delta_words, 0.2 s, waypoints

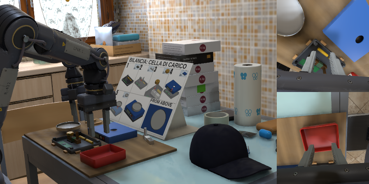R -140 357 1175, 0 100 0, -82 0 -58, 40. L -233 381 1422, 10 98 -15, 96 -13 -25, 33. Base. Camera 465, -1 20 98, 100 5 0

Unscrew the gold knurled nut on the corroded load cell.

R right 0 tipaway 0 L left 11 near 12 tipaway 4 cw 23 tipright 1 B500500500
